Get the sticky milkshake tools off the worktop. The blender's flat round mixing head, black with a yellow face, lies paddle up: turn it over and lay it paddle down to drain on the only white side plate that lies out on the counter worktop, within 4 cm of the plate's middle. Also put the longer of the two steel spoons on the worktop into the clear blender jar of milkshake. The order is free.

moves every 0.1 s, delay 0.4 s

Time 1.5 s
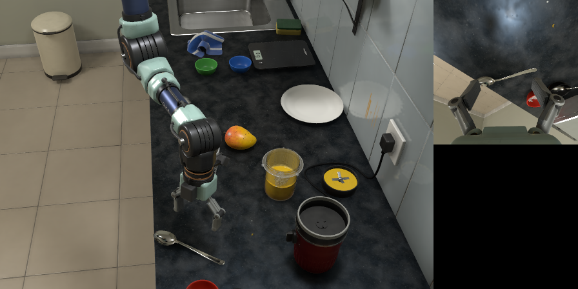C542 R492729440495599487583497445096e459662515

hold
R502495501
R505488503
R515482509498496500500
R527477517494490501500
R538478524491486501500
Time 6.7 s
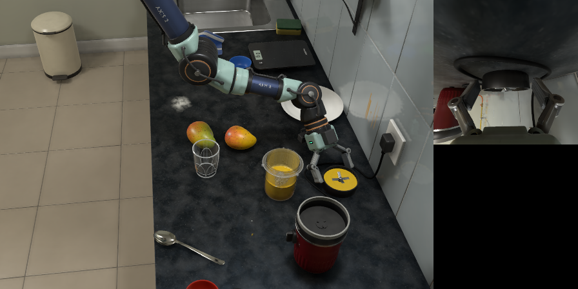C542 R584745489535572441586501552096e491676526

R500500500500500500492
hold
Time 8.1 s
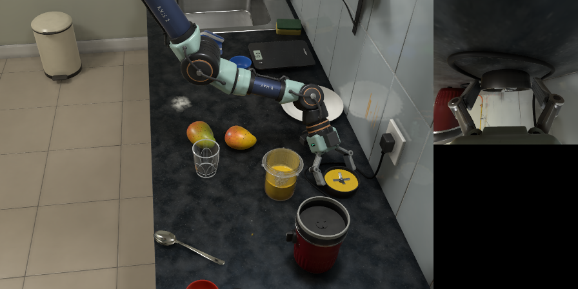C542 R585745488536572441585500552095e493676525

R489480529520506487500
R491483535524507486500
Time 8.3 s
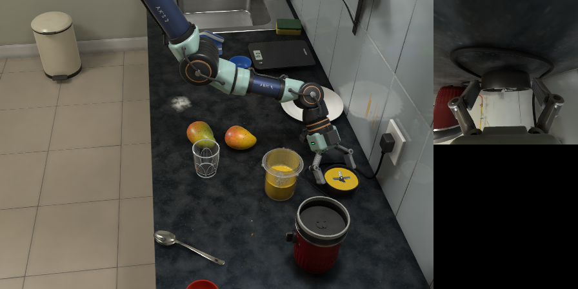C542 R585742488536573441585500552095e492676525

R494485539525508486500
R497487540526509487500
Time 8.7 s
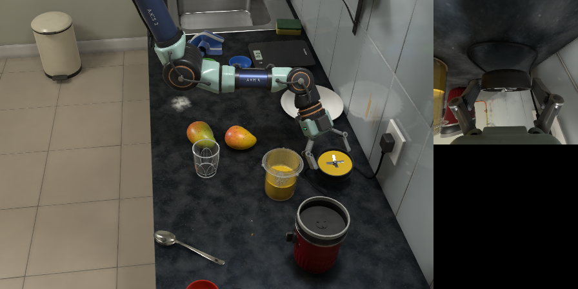C542 R580733496541577452587482546095e480681526

R501491540527509490500
R501492540528510491500
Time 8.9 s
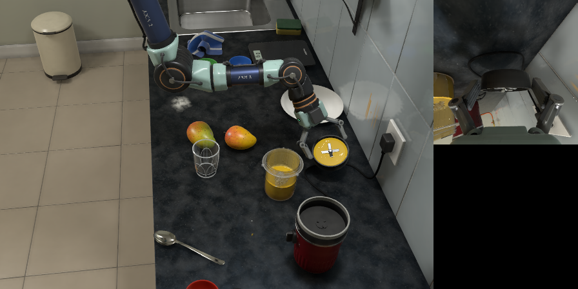C542 R579730504547580464587465536095e474683526

R501493540527510492500
R502494541528510493500
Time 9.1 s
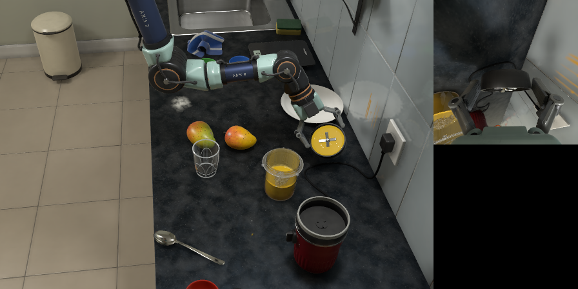C542 R578727513553582477585451521095e470684527

R504494540529510494500
R504494540529510495500
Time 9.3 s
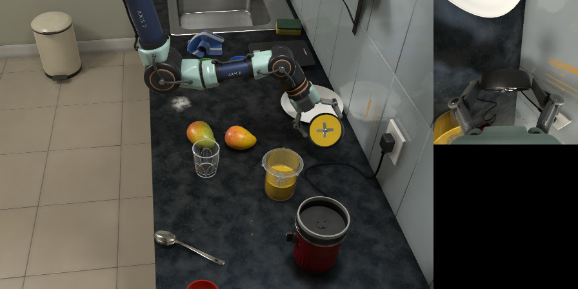C542 R578725522558581489582442505095e468684527

R505495540529509496500
R506496539529509497500
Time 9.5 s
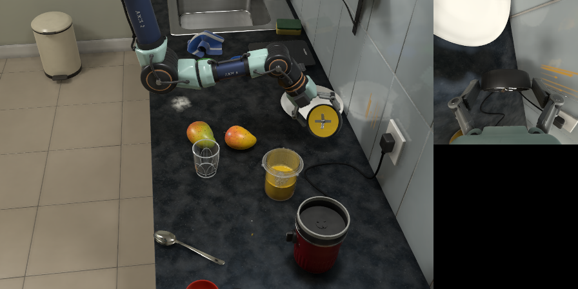C542 R578724530562579500578439486095e465684527

R506497538529509499500
R507498538529509500500
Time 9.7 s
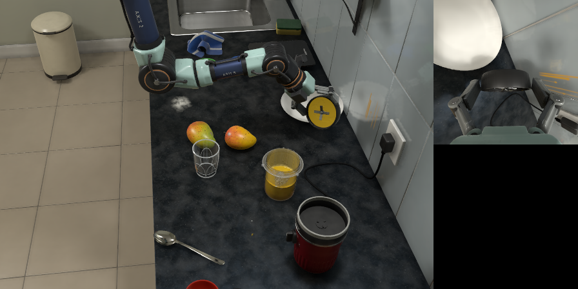C542 R579722539566575511573440468095e464685528

R510499538529509500500
R513502537529509501500
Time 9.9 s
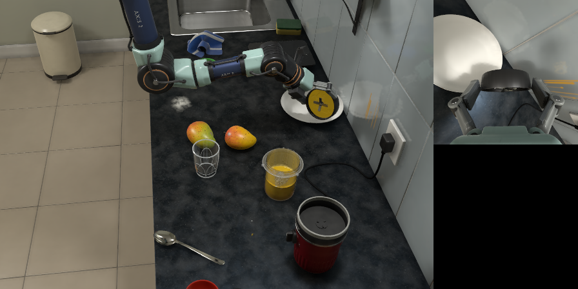C542 R580721548569569522569447450095e463685528

R514505531527509502500
R513507521519506502500
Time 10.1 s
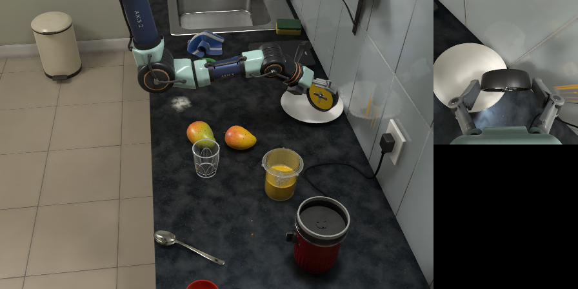C542 R581721556571563531564459435095e463685528

R511507511510502501500
R507504505504501500500
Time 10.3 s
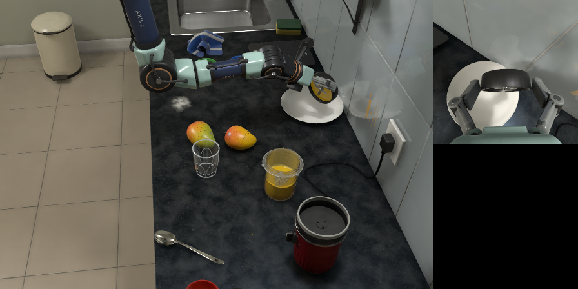C542 R583721565574556538559474424095e465685529

R503502501
hold
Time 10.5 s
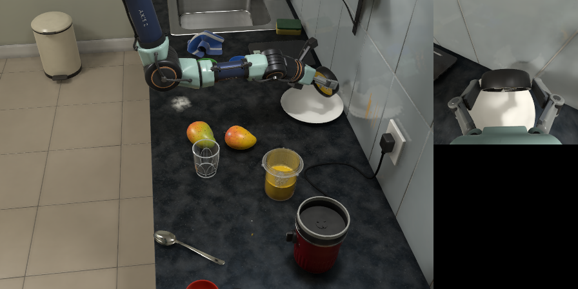C542 R586722572576548544554492416095e468684530

hold
R500507500
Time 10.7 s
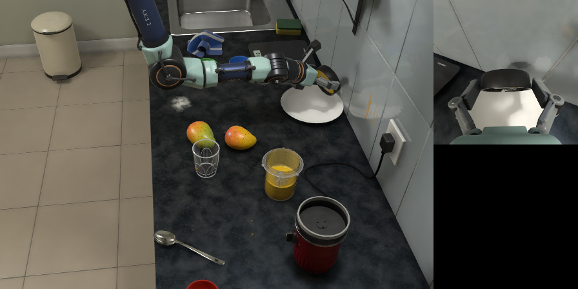C542 R588723575576545546553499415095e470683531

R499514500
R496516498
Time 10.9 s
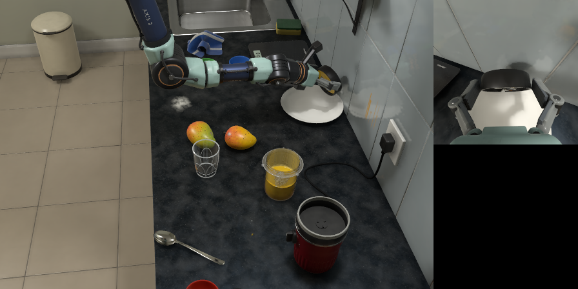C542 R589724575576545546552500415095e471683531

R492514495499500501500
R489510493498500503500
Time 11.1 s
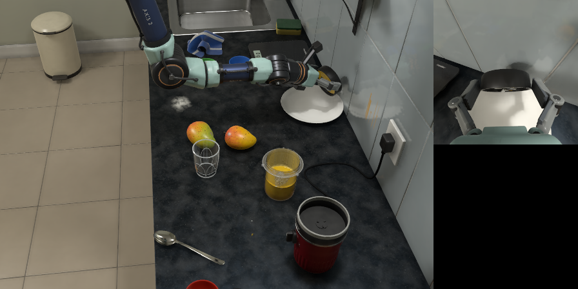C542 R589724575576545546552500415095e471683531

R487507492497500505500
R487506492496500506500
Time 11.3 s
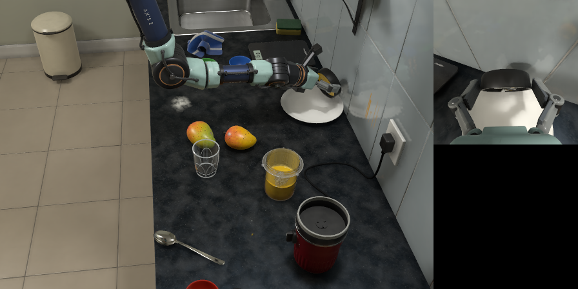C542 R589727575576545546552500415095e472683531

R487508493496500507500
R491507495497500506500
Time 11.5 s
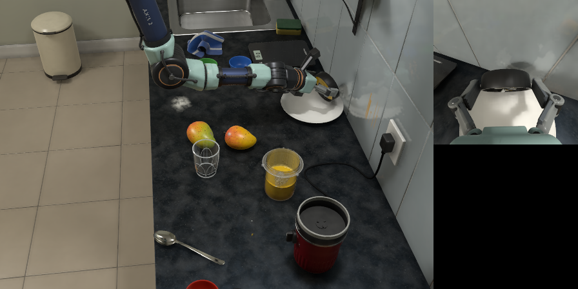C542 R588730574576546546552500415095e471683531

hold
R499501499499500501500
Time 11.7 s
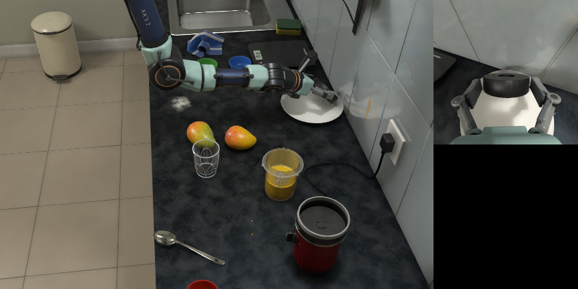C542 R585731572574549545552500415090e469684530

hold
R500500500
